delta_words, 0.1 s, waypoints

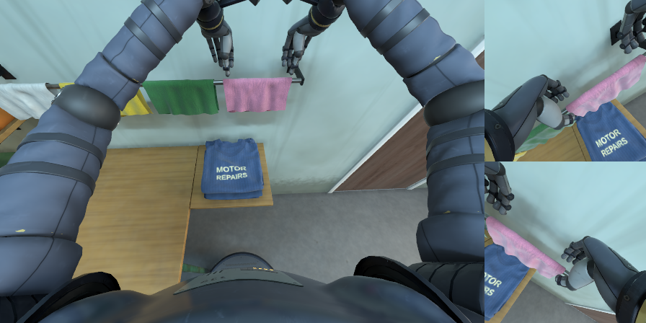R 147 238 539, -8 100 -2, -15 0 99, 37, tips 15 20 125, 21 73 126, 4 73 125, -13 74 122, -27 76 109. L -43 238 530, 8 100 0, -5 1 -100, 37, tips 14 -21 124, 21 -73 125, 4 -73 125, -13 -74 122, -28 -76 109. Base. Head -3 54. Camera 1554, 0 81 58, 100 0 0

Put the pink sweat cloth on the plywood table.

R right 3 down 26 away 14 tipaway 1 close 1t500501500i500500500m500500500r500499500l500499500 L left 3 down 25 away 14 tipaway 1 close 1t500500500i500501500m500500500r500500500l500501500 B500500501 E500500
